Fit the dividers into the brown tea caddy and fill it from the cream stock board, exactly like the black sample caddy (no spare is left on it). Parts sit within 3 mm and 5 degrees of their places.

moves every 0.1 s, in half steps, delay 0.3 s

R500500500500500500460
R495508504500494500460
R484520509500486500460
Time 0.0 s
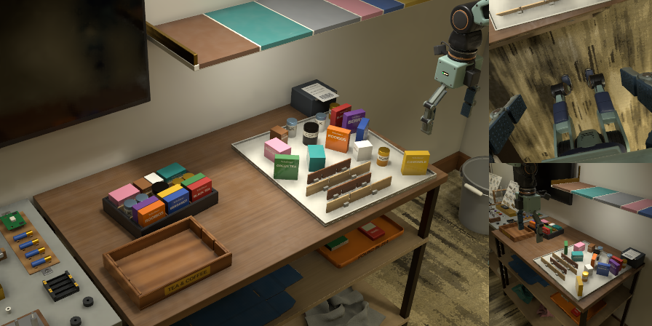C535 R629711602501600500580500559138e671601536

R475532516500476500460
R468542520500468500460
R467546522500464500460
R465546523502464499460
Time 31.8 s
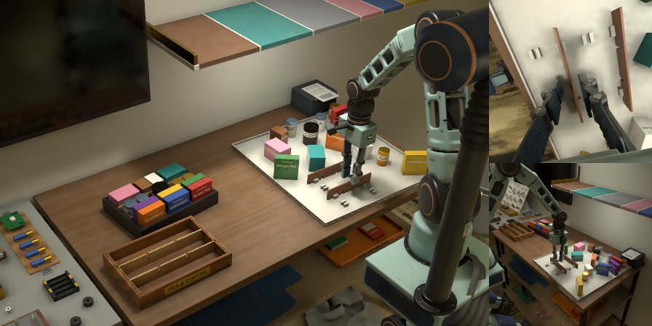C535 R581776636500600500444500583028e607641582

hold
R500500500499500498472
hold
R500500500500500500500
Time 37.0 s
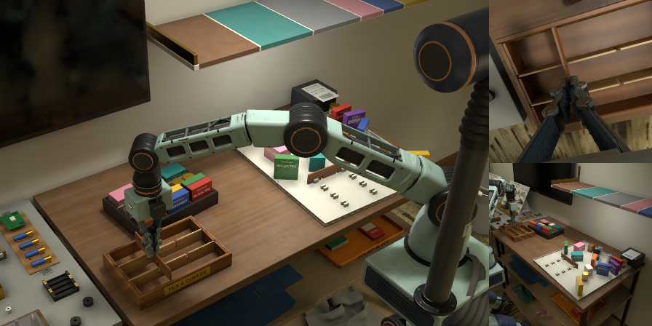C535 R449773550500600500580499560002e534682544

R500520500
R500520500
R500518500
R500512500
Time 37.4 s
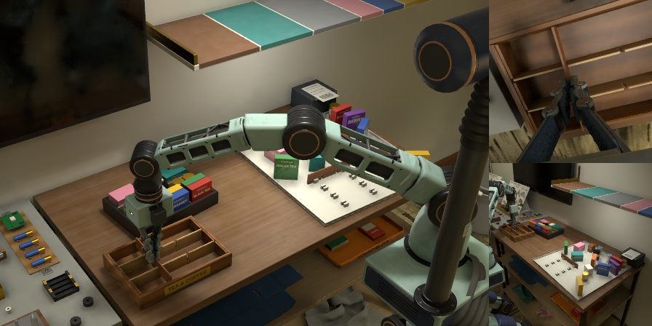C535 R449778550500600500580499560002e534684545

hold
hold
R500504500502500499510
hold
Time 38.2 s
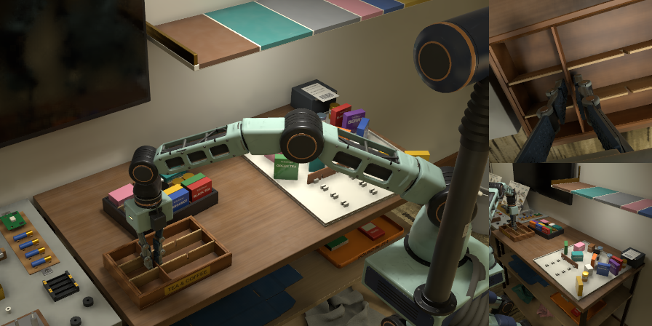C535 R449781550501600500580499560016e533686545

R502446501
R517426514500506500500
R536422529498512501500
R556442548496520501500
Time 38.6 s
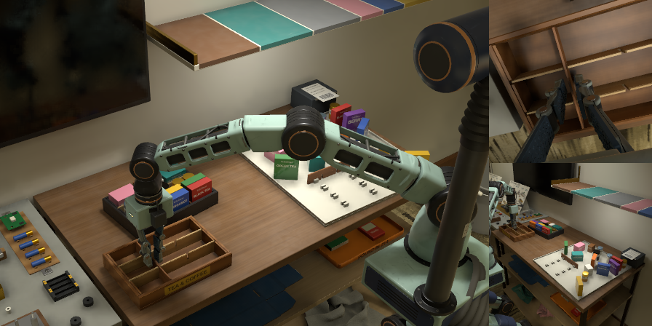C535 R449777550501600500580500560016e533684545

R571470562496526499500
R580490572496528499500
R580498572496530499497
R580500570498530499500
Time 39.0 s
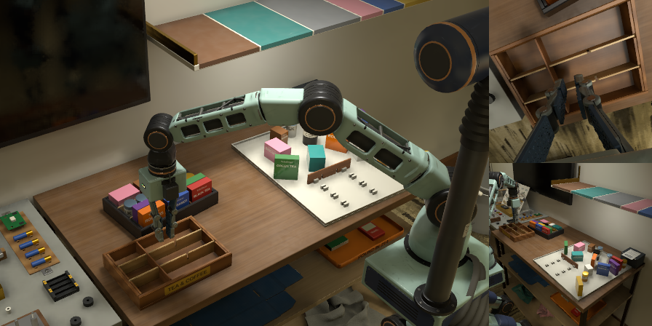C535 R459763558499600499586501551016e541670547

R582502571498530499500
R581500569496530499500
R583502573496532499500
R583502573496532499500
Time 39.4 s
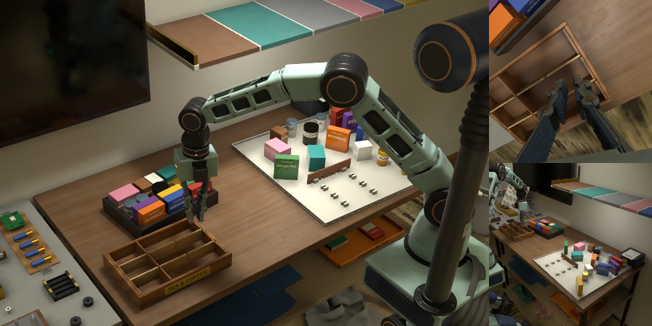C535 R476763573499600496595502530013e553657554

R582502571496532499500
R580500570496532499500
R580502570498532499500
R582502571498532501500
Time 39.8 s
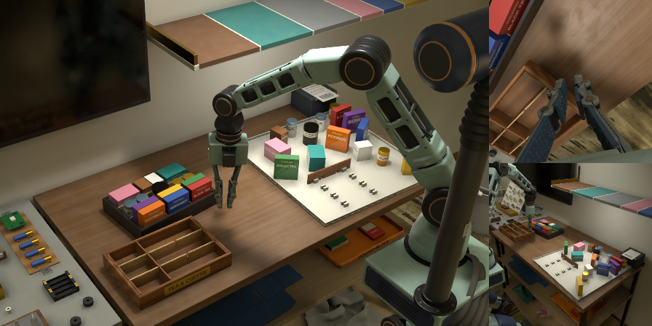C535 R494763589497600493600504506013e564649559

R582502571496532501500
R582500571496532499500
R580502570496532499500
R580502570498532499500
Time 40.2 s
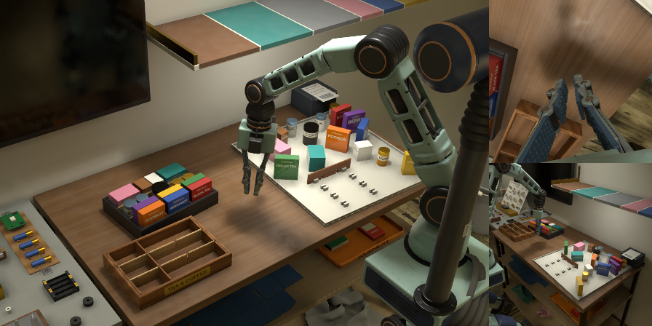C535 R512763605494599492598504481013e572645564

R582502571498532499500
R581502569496532501500
R581502569496530501500
R581502569498530499500
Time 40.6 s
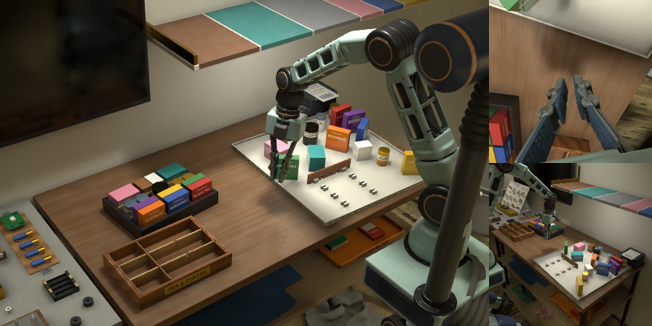C535 R528764618492599491592504460013e579644569

R582502571498530499500
R580500572496530501500
R580502572496530501500
R580508570498528501500
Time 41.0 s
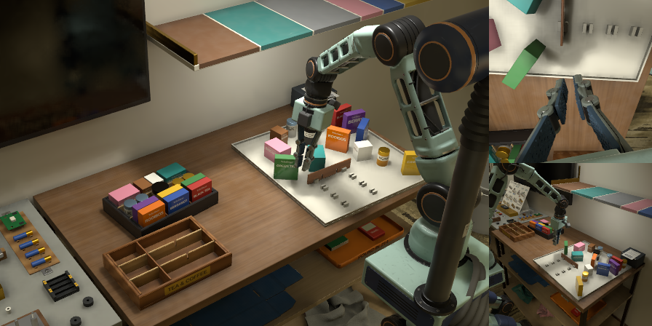C535 R548764636489599490578502437013e584644575

R573512564498526499500
R554522546499520498500
R531528528500512500500
R514520511
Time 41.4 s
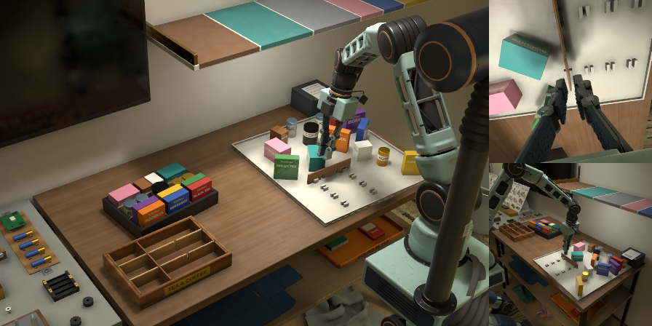C535 R565765651486599490562501422013e588647584

hold
R500500500
hold
R500504500
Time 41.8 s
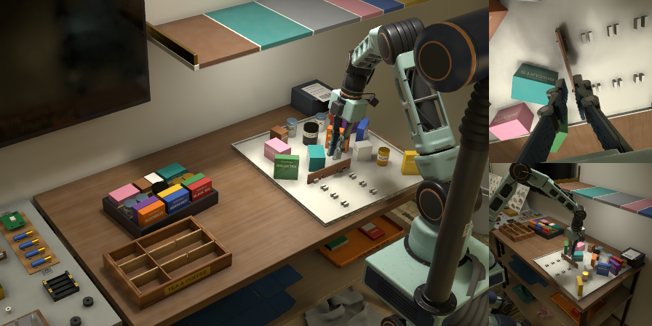C535 R571769656485598490556500417013e589651591

R498524501499500498500
R498544499
R496548499499500498500
R498538499
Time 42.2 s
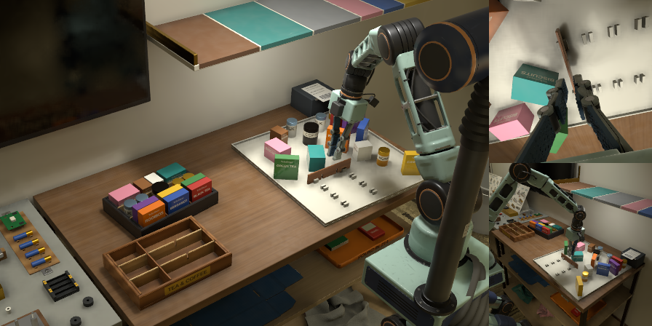C535 R571770656485598490556500417013e589651591

R498522499
R500508500
hold
R500500500500500500487
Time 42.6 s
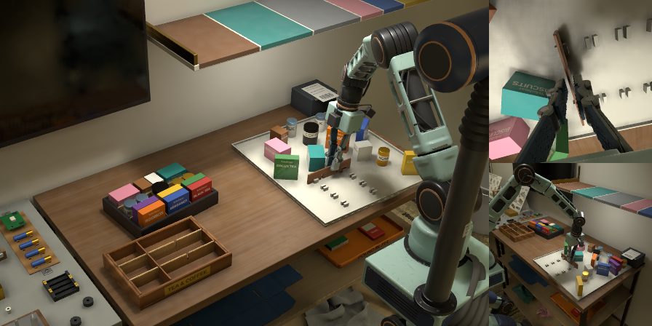C535 R571780656487599490556499417013e587655594

hold
hold
hold
hold
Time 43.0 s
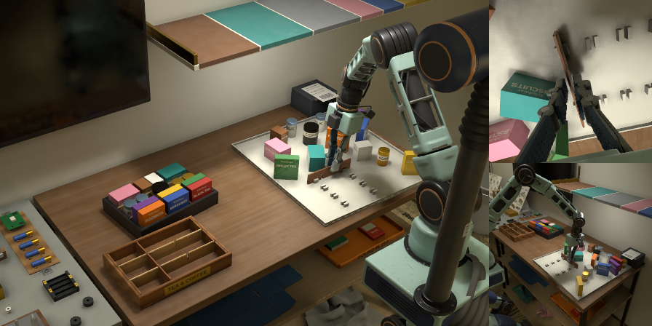C535 R571780656487599490556499417009e587656595

hold
R500494500
R500472500
R496450493500498500500
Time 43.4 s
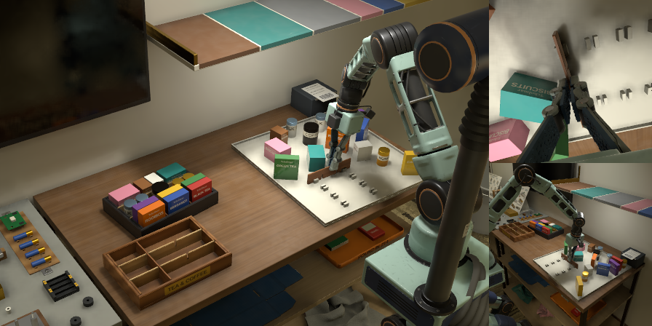C535 R571780656487599490556499417002e587656595

R477450465500488500500
R455462434498476499500
R442478419498468499500
R439490416498466501500
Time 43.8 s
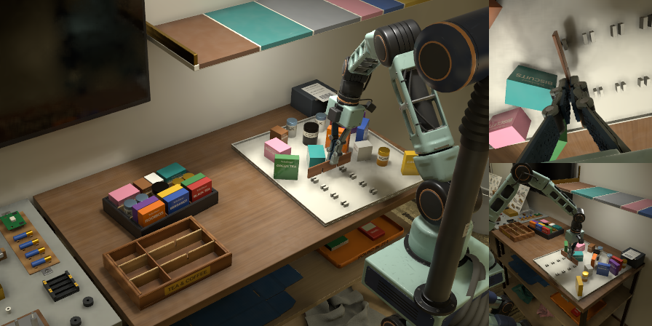C535 R570773655487599490557500418002e587653592

R438496412498464501500
R436494411500464500500
R436496413500466500500
R436496411498466501500
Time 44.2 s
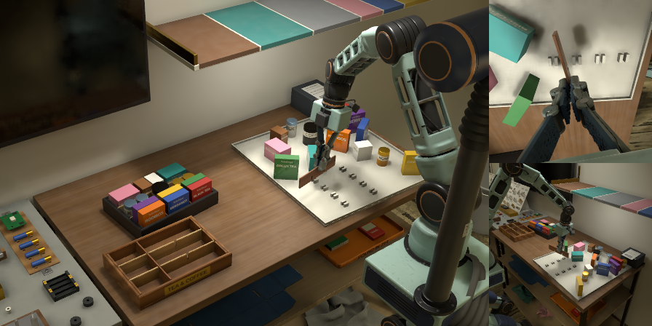C535 R557768637490599487575499434002e586646581

R435496415498466501500
R432494418498466501500
R426496422498464501500
R421496424500464500500
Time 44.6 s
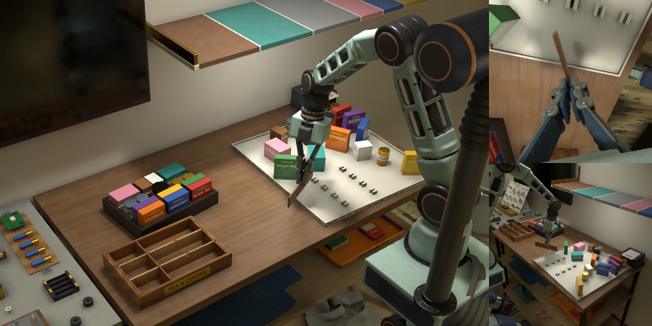C535 R543767617494599485590499457002e584642572

R420496430500466500500
R417496433498466501500
R413496441498466501500
R407496442498466501500
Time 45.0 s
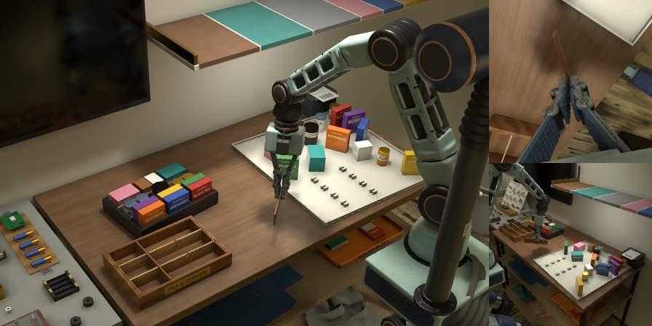C535 R527766600499599483598498483002e580642566

R404496445501464502500
R405496449501466502500
R403496450499466502500
R406496451499466502500
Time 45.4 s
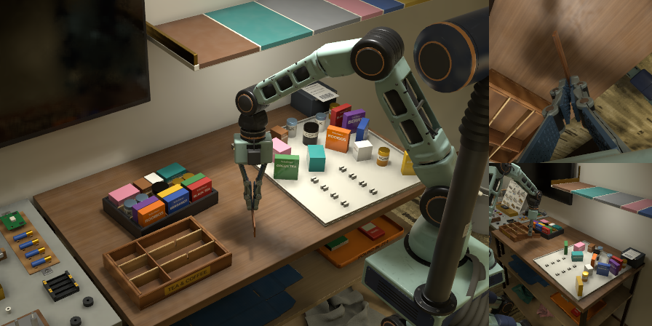C535 R508765587504598483600498509002e570646564

R405496449501464502500
R407498449501466502500
R410502450501466502500
R413508455501468502500
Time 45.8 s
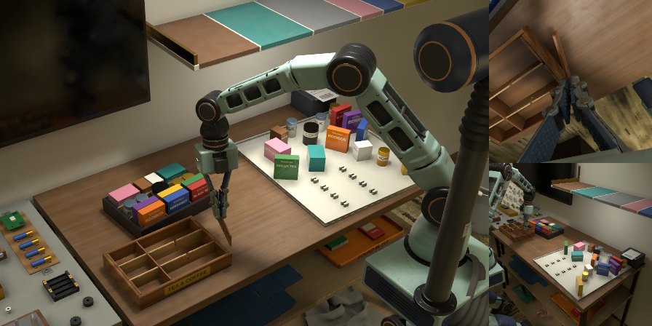C535 R487764576507598484594499535002e558655562

R435518465500478500500
R460526479499488502500
R483518491499494502500
R496506499
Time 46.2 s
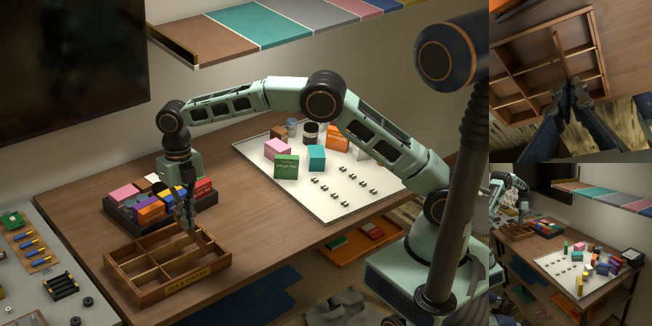C535 R468765566511598486582498557002e544670559

hold
hold
hold
hold
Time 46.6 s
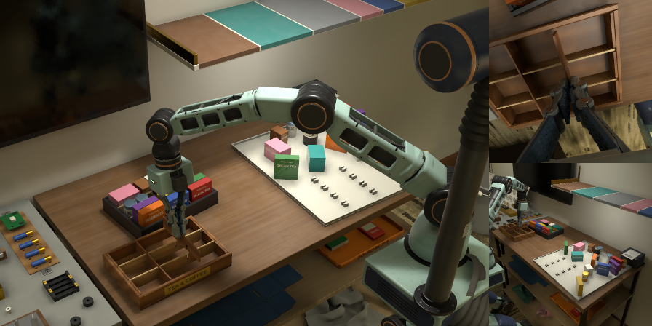C535 R464769564511598486580499560002e539676558

R500506500
R500514500499500502500
R500518500
R500518500
R500522500
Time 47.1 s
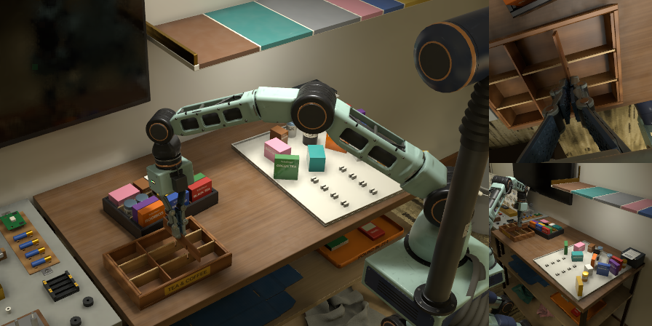C535 R464770564511598486580499560002e539676558

R498524501
R500522500
R500522500
R500522500
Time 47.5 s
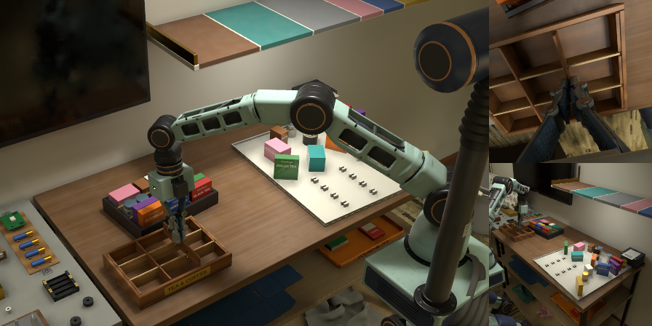C535 R464774564510598486580500560002e539677559

R500522500
R500512500
R500504500
hold
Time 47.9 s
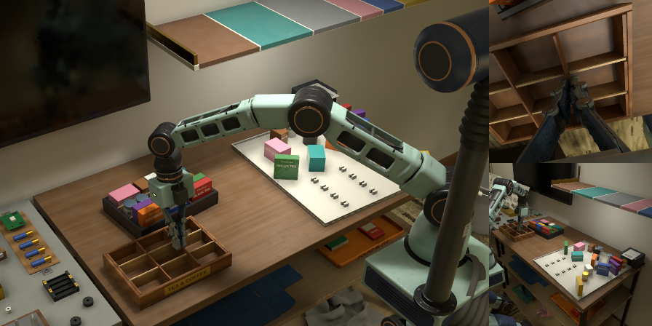C535 R464779564510598486580500560002e538679559

hold
R500502500500500500510
hold
hold
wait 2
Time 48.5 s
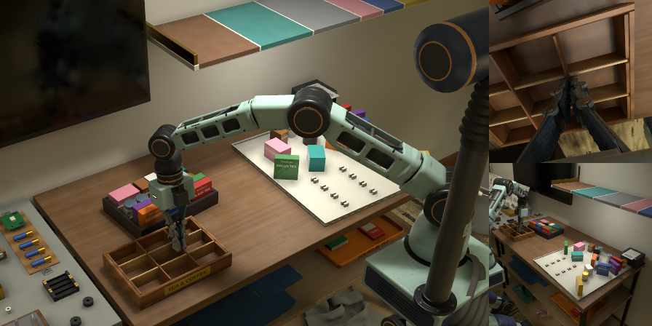C535 R464780564510598486580501560002e538680559

hold
R500484500
R500456500
R514442519502500501500
R537450554505500503500
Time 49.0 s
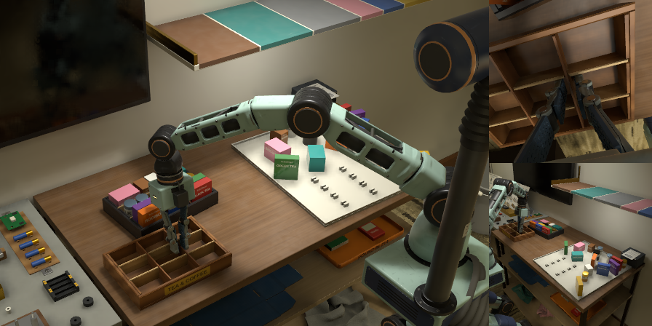C535 R464780564510598486580500560016e538680559

R555464579508502506500
R562476588508502506500
R564482589510500505528
R566486593510500505500
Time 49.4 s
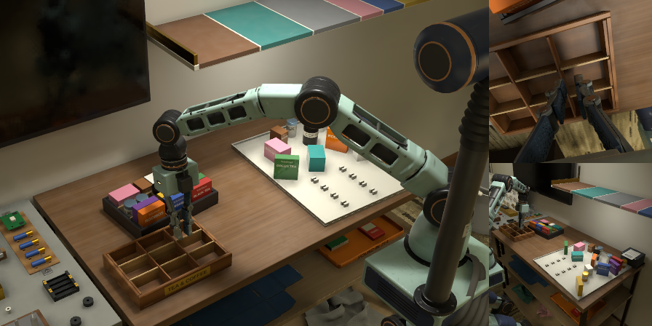C535 R466771567509599487580500560016e543672560

R564486589510500505500
R563486590510500505500
R563486590511500507500
R565484591511500507500
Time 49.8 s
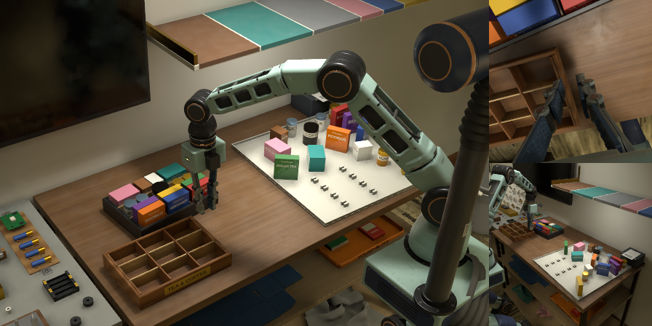C535 R482766589503600495580501560027e555659565

R567484591510500505500
R565486591510500505500
R563486590510500505500
R564486587510502505500
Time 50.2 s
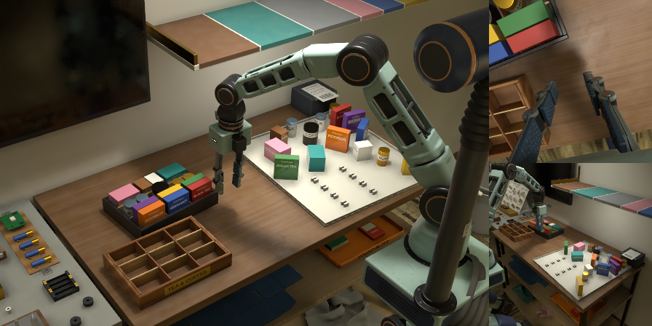C535 R495763609497600502580501560044e565652569

R564486589511502507500
R565488591511500507500
R565490591510500505500
R564494589510500505500
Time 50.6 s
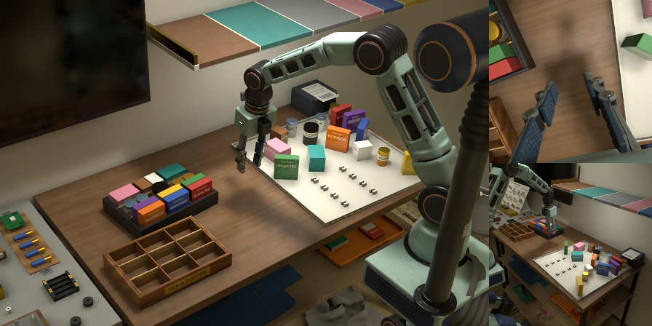C535 R508760626493599509580500560044e575647573

R565494591511500507500
R566496593511502507500
R563498590511502507500
R565502591512500505500
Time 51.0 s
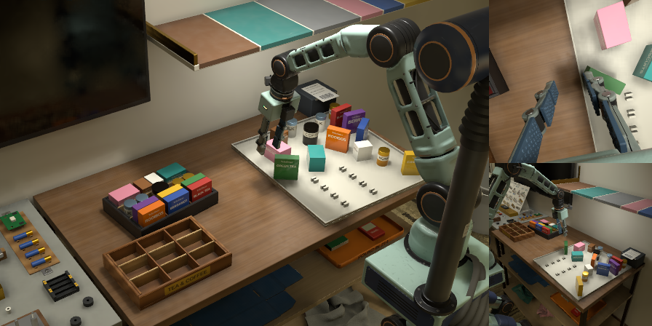C535 R524758648487598517580500560044e582646578

R568502592512500505500
R565504591511500507500
R564504589511500507500
R567504591511500507500
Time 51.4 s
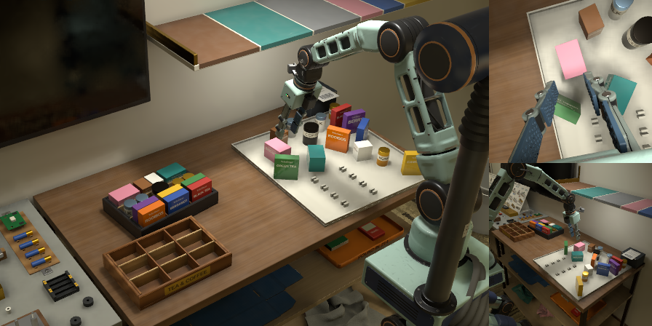C535 R538757669482595524581500559044e589647585

R564504589511500507500
R565504591511502507500
R564504589511502507500
R564504589512500507500
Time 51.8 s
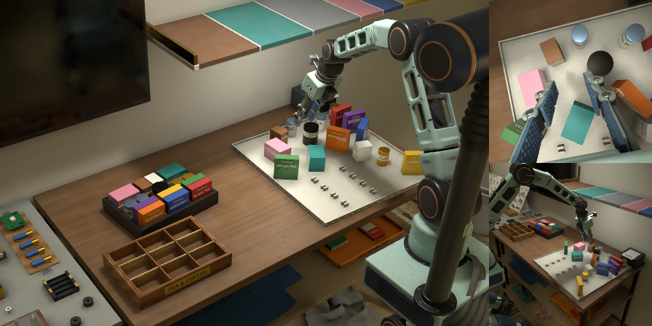C535 R552758689477592531580500559044e597652595

R565502591512500507500
R564504589511500507500
R564506589511500507500
R559512587511500507500
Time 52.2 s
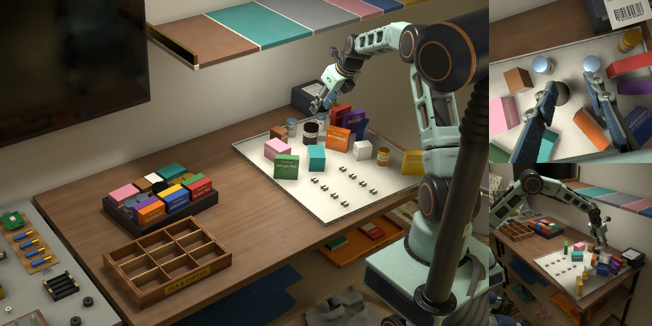C535 R566759709472588538581500559044e607660605

R547518574510500505500
R529528554507502504500
R512524532505502503500
R502512514
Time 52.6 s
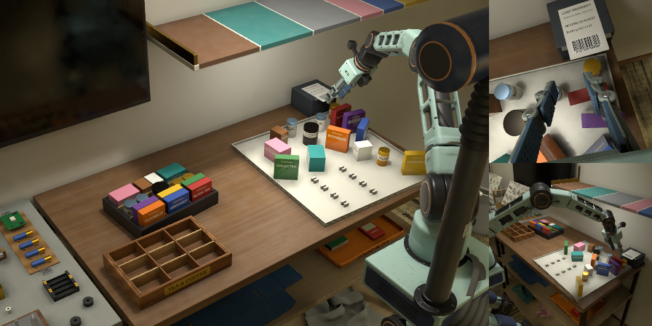C535 R580760728468584544581500559044e616672616

hold
hold
hold
R506502492
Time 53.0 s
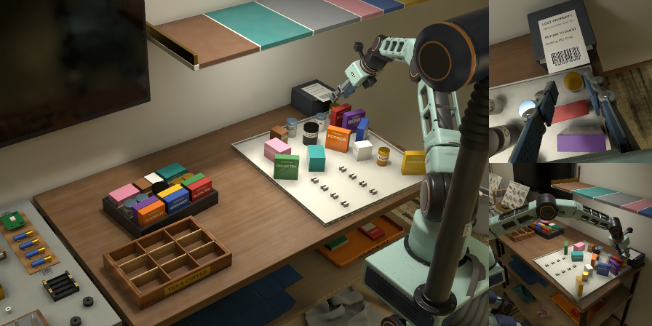C535 R584765736466582546581500559044e618681621

R512502486500498500500
R512500490
hold
hold
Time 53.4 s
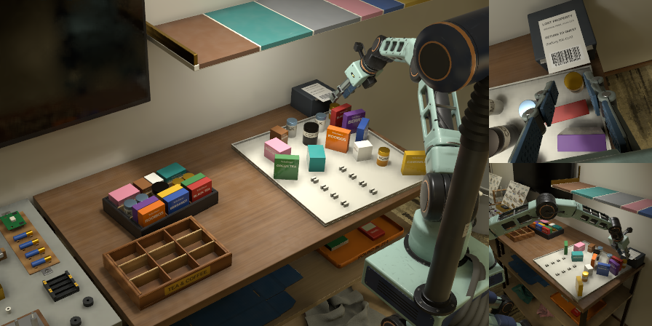C535 R585765736467582547581500558044e619680620

hold
R494514508
R488528516
R485536521498502501500
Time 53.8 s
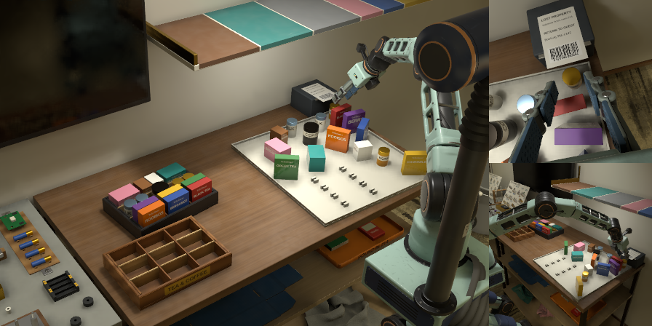C535 R586765734466582546581500559044e620679619

R487534519
R486530517
R489524514502500499500
hold
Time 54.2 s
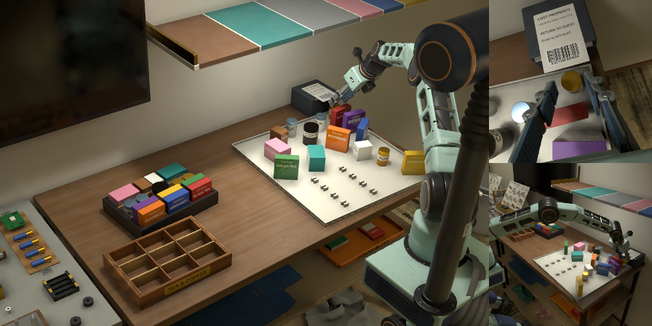C535 R584771738466582546581501559044e618685622

R499502502
hold
R500502500500500500486
hold
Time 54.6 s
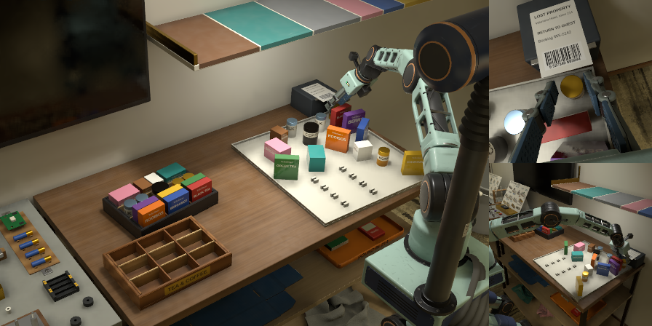C535 R582775740466582546581500559044e616691624

hold
hold
R500494500
R500470500
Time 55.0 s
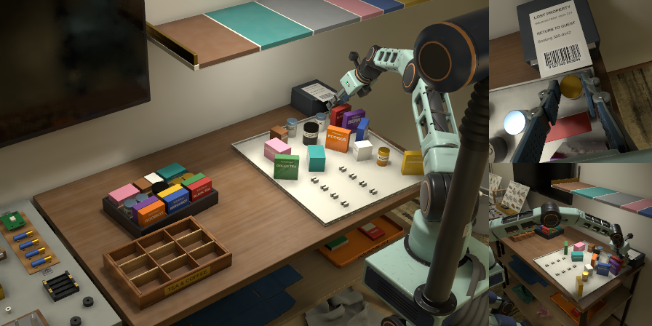C535 R582775740466582546581500558033e616691624

R500442500
R500414500
R501402496
R515404479
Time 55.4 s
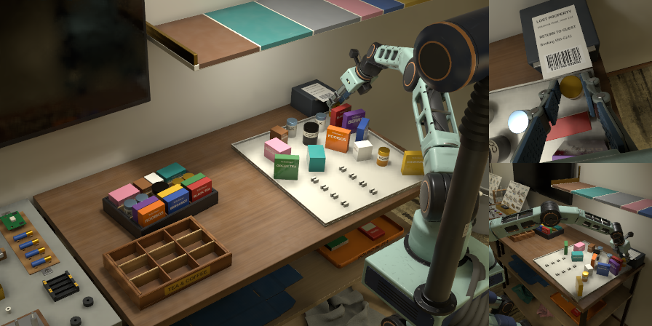C535 R582770740466582546581500558033e616689624

R527420458
R521444431
R502470410
R476486399
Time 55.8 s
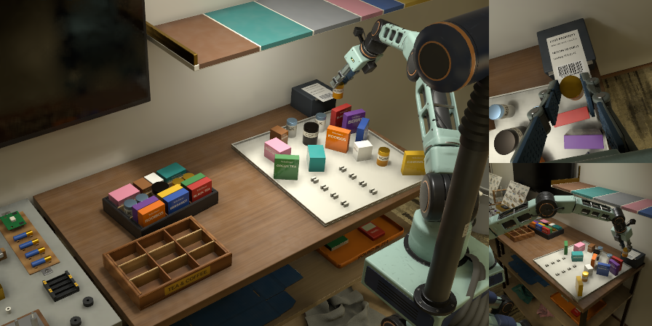C535 R584751737467582547581500558033e616679620

R457492400
R445498406
R437500410
R436500413
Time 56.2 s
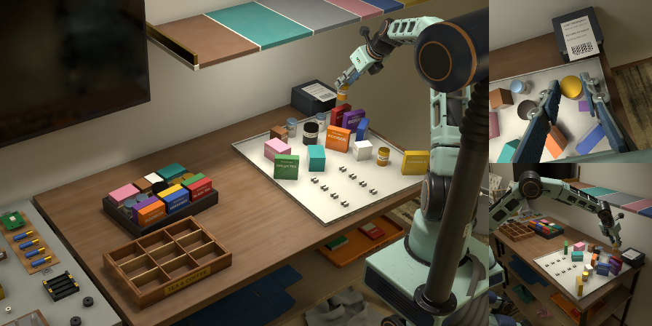C535 R582744717466581547581499558033e620659605

R436500411
R436500413
R436500413
R436500411
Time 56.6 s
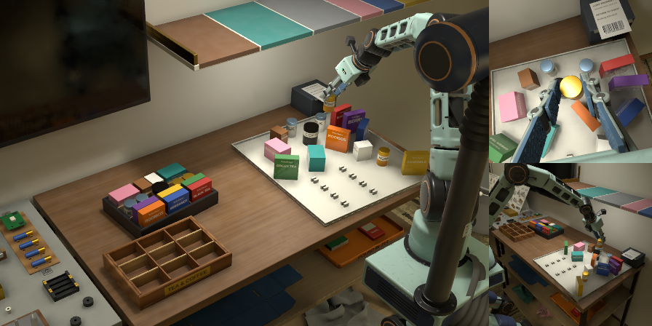C535 R569744697467582547581499559033e615647591

R433498409
R434498413498500501500
R436500413
R436500413
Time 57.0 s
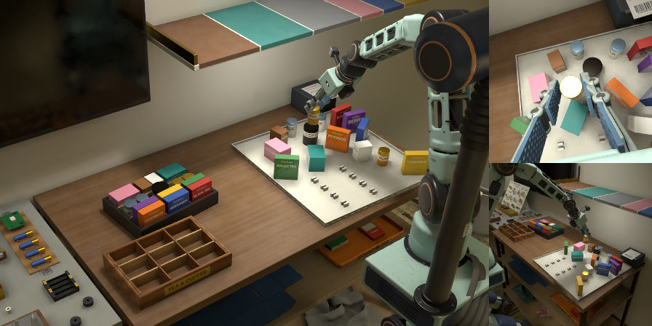C535 R557744680467582547581499559033e609640579

R436500411
R436500413498498501500
R434500413
R434498411
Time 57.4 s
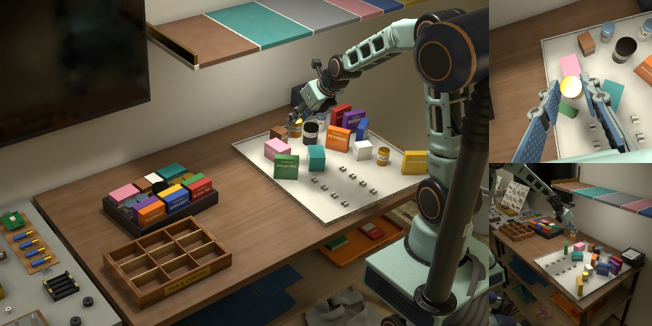C535 R541744658467582547581500559033e603635567

R434500411
R434500411
R433500409
R435500409
